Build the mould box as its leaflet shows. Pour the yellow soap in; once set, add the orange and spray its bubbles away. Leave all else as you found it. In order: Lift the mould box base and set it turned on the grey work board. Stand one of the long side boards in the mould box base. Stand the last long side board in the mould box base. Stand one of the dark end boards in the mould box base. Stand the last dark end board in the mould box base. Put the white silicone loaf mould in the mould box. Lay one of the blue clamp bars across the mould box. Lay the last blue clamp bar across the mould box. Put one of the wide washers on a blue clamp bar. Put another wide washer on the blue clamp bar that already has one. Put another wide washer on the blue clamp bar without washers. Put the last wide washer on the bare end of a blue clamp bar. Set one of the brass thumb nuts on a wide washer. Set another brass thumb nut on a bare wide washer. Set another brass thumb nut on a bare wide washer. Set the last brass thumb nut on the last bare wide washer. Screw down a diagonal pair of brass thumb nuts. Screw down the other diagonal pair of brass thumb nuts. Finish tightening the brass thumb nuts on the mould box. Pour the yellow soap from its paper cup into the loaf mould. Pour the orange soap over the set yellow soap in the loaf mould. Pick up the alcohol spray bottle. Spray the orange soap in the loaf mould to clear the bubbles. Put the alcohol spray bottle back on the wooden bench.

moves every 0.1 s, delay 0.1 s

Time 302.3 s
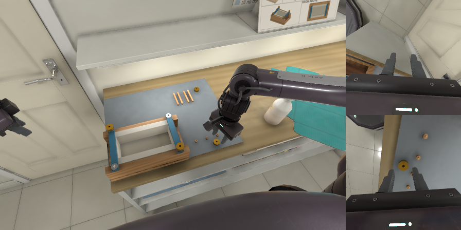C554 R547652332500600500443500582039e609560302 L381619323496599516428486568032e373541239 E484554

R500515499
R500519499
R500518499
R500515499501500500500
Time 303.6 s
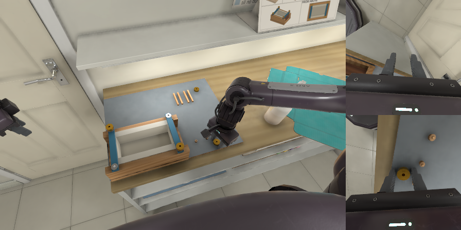C554 R547663332500600500443500582035e607564303 L381619323496599516428486568032e373541239 E484554

R500499499500500500496
R500500499500500500496
R501500499500500500496
hold
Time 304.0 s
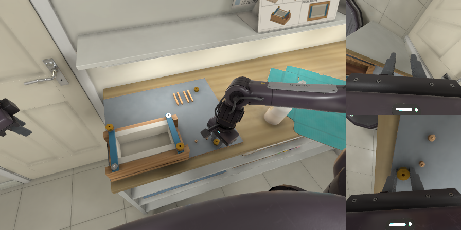C554 R546663332500600500443500582027e607564303 L381619323496599516428486568032e373541239 E484554

R501500499500500500496
R500499499
R500494499
R500488499
R501484499
R501483499
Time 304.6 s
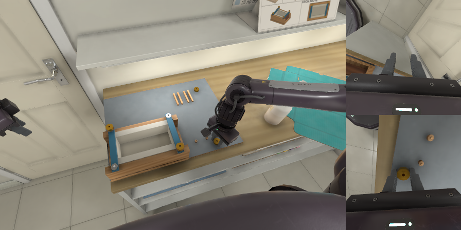C554 R546661332500600500443500582027e608563303 L381619323496599516428486568032e373541239 E484554

R500486499
R500490499
R500494499
hold
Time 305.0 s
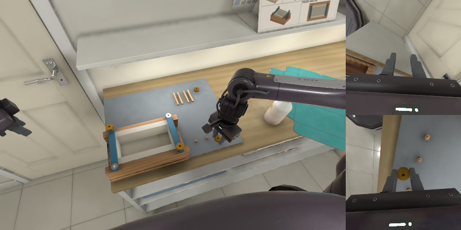C554 R546655332500600500443500582027e609561302 L381619323496599516428486568032e373541239 E484554

hold
hold
R496491497503496501500
R489482495505492502500
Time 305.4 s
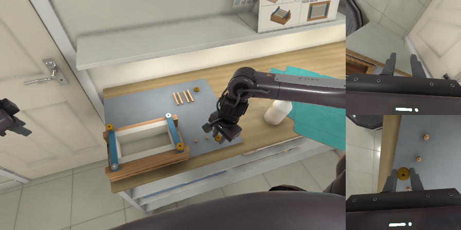C554 R546654332500600500442500582027e609561302 L381619323496599516428486568032e373541239 E484554

R481473490505489501500e498490505
R473468485505487501500e489483513
R466468483505487501500e481478520
R462470481504487500500e474475525 Le501502504
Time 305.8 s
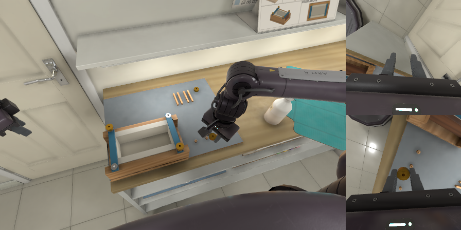C554 R536642328497600508429492570027e608556304 L381619323496599516428486568032e373540239 E484554

R460472480503487500500e464470528
R458476480502488500500e456465528
R456480480501488499500e448461526
R455483481501488499500e443460520
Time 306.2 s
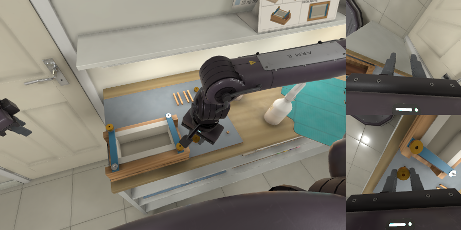C554 R518631319496599512417490554027e594543315 L381619323496599516428486568032e373541239 E484554

R454487482501488499500e442471515
R452491483500488499500e441478510
R451494484499488499500e440482505
R451497485499488499500e443490502
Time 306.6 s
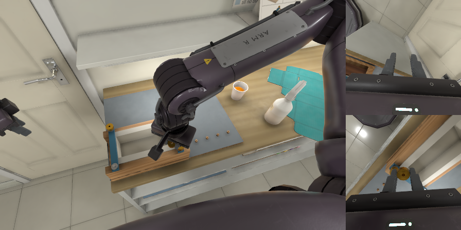C554 R497626312496599512408492538027e568528322 L381619323496599516428486568032e373541239 E484554

R451501486498488498500
R451505487498487498500
R452508488497487499500
R453509488496487499500
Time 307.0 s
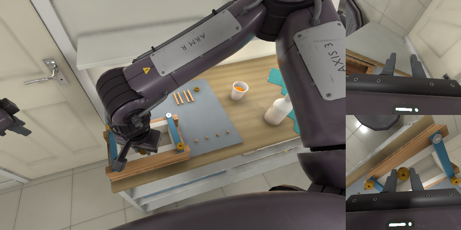C554 R475627306498600508402496520027e543527322 L382619323496599516428486568032e374541239 E484554

R457510489496487498500
R462510491496488499500
R472508493497491499500
R483505495498494500500
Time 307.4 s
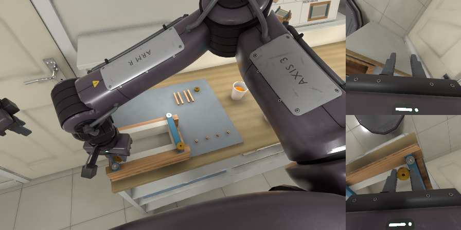C554 R456632302499600501400499502027e524531318 L382619323496599516428486568032e374541239 E484554

R493502497499496500500
hold
hold
hold
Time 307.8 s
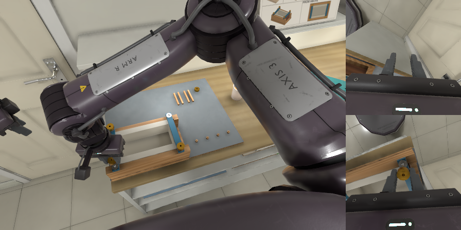C554 R453633302500600500400500497027e519532316 L382619323496599516428486568032e374541239 E484554

hold
hold
R502500498
R502501497
R501502495
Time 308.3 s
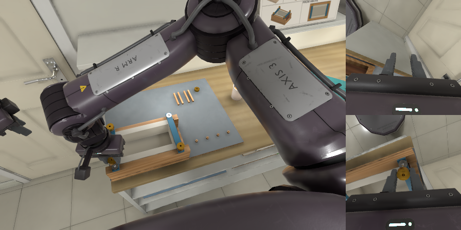C554 R453633301500600500400500497027e519532316 L382619323496599516428486568032e374541239 E484554

R501503494
R502503495
R502503497
R501504498
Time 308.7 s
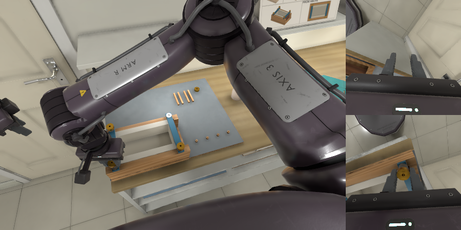C554 R453635300500600500400500497027e518533316 L382619323496599516428486568032e374541239 E484554

R501505499
R501505499
R501504499500501501500
R501503499
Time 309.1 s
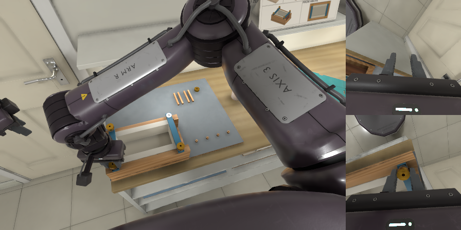C554 R453637299500600500400500497027e518535316 L382619323496599516428486568032e374541239 E484554

R501501499
hold
hold
R501500499500500500511
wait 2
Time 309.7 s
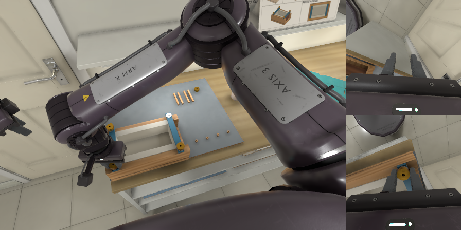C554 R453638299500600500400500498027e518535316 L382619323496599516428486568032e374541239 E484554

hold
hold
hold
R502494499
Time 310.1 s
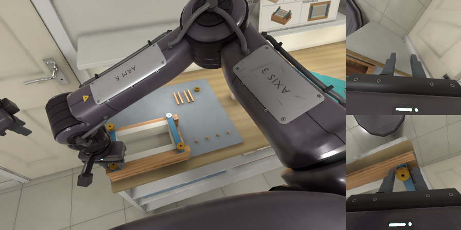C554 R453638299500600500400500498038e518535316 L382619323496599516428486568032e374541239 E484554

R501485499
R502479500
R503479502501502501500
R507484505502507503500
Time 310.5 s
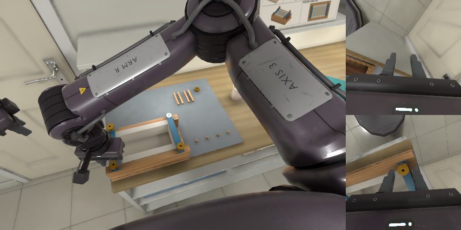C554 R453632300499600500400499498038e519532316 L382619323496599516428486568032e374541239 E484554

R511490511503512505500
R518494518504517507500
R525495524505522509500
R531495528506525510500
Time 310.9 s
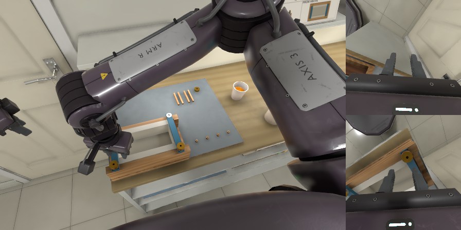C554 R459628306491599507402490519038e528530320 L382619323496599516428486568032e374541240 E484554

R536496531505526510500
R537497532504526511500
R538499533503527511500
R537500534502527511500
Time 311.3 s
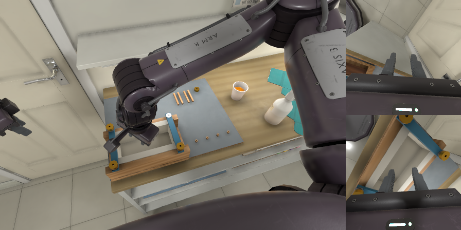C554 R473626320480596519420473554038e550531324 L382619323496599516428486568032e373541239 E484554

R537502535501526511500
R536503536501526511500e549510493
R535504537501526512500e545512490
R534505537500526512500e543514488
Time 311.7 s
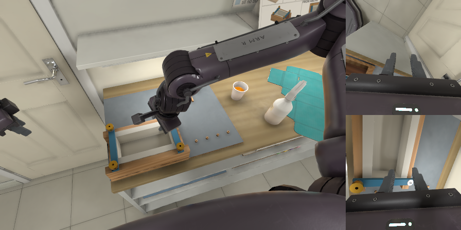C554 R489627336474592530454461580038e573535323 L381619323496599516428486568032e373541239 E484554

R533507538499526512500
R530508538499526513500
R529510538499526513500
R527511539499526513500
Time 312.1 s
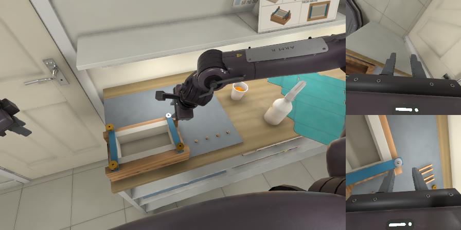C554 R503631353471587540498458591038e591542317 L381619323496599516428486568032e373541239 E484554

R525512538498526513500
R524513538498525514500
R523514538498525514500
R523515538498525514500
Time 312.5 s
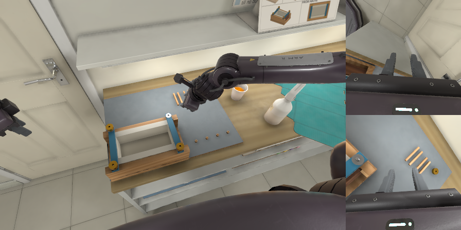C554 R514637371471583549541465584038e599549312 L381619323496599516428486568032e373541239 E484554

R523516538499525515500e500510501
R523517538499525515500e498513502
R523518538498524515500e494514504
R524518536498523515500e493515504
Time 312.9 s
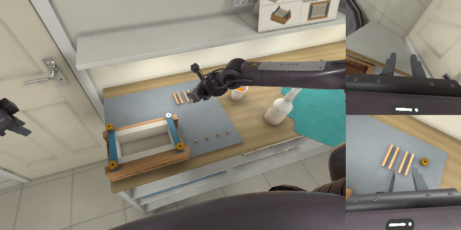C554 R524645388474578557576481562038e600554311 L381618323496599516428486568032e373541239 E484554

R523516533499521513500
R519514525499516510500
R512508517500511508500
R508505509500507504500
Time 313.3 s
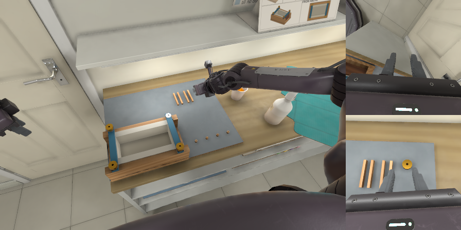C554 R533652402477575562593497538038e597560312 L381619322496599516428486568032e373541239 E484554

hold
hold
hold
hold
R498505503
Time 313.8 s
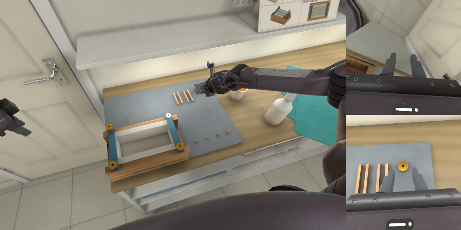C554 R534653403478574563594499534038e596562313 L381619323496599516428486568032e373541239 E484554

R497511508
R496514510500500501500
R496512510
R497510508
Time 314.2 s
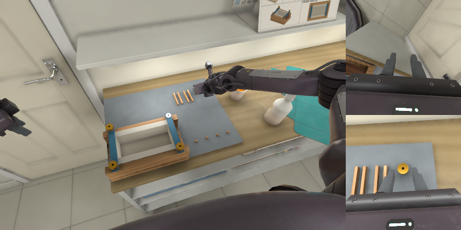C554 R533657407477574563594500534038e592564315 L381619323496599516428486568032e373541239 E484554

R498508506
R498504503
hold
hold
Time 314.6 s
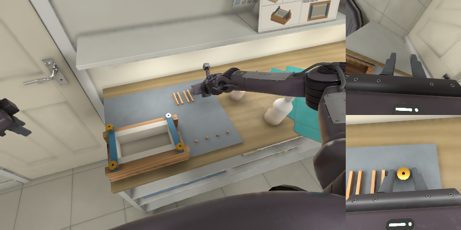C554 R532661410477574563594500534038e588567317 L381619322496599516428486568032e373541239 E484554

R501499499500500500496
hold
hold
hold
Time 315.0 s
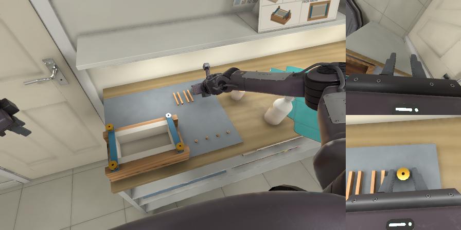C554 R532661410477574563594500534037e588567317 L381619322496599516428486568032e373541239 E484554

R500499499500500500496
hold
R501499499500500500496
hold
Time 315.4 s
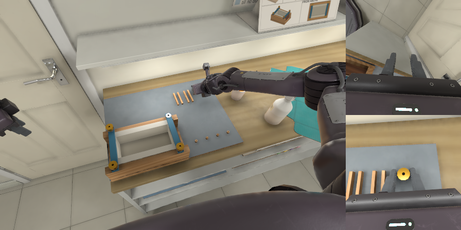C554 R531661410477574563594500534026e588567317 L381619322496599516428486568032e373541239 E484554

R501499499501500500496
hold
R500498498500500500496
R500493498
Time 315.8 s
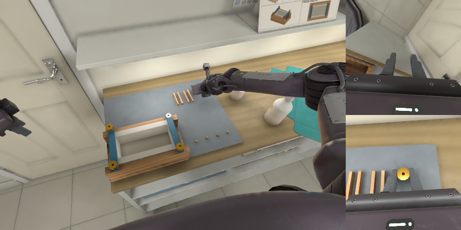C554 R532661410477574563594500534026e588567317 L381619322496599516428486568032e373541239 E484554

R500488499
R501484499
R501483499
R501485499
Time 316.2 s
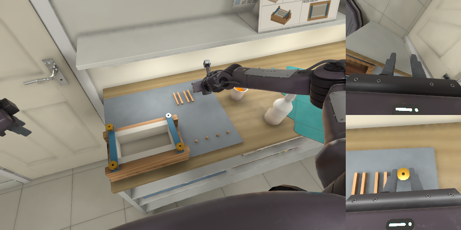C554 R532656410477574563594500534026e590565316 L381619322496599516428486568032e373541239 E484554

R500489499
R501493500
hold
hold
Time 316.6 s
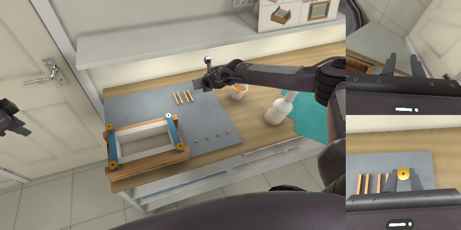C554 R532652410477574563594500534026e592563316 L381619322496599516428486568032e373541239 E484554

hold
R496493492501498502500
R490487484501496505500
R485484475502495507500
R481484467502494507500
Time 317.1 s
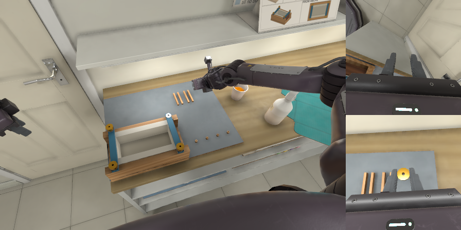C554 R530650407473573563593503536026e595562314 L381619322496599516428486568032e373541239 E484554

R477484462502493506500e513494491
R474484460501494504500
R473484461501495502500
R471484462501496500500
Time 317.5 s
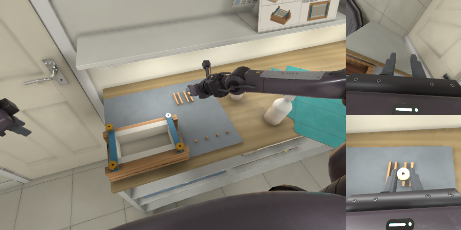C554 R519643392461568562589510545026e602560309 L381618323496599516428486568032e373541239 E484554

R471483464500496499500
R470482464499497497500
R471483463499498496500
R472486463499498495500
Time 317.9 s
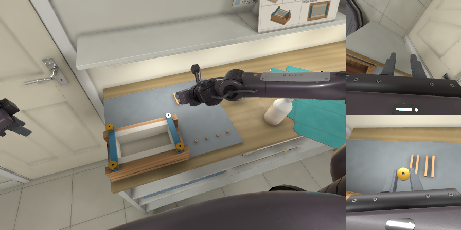C554 R506636375459569560586508550026e602558309 L381619323496599516428486568032e373541239 E484554

R475490465499498494500e479494517
R481494468499499494500
R487497476499499496500
R492499484499499498500
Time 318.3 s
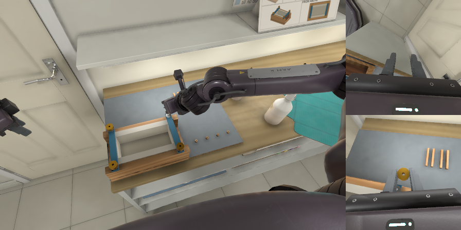C554 R496631360464573558586502552026e595556315 L381619323496599516428486568032e373541239 E484554

R497499491
hold
hold
hold
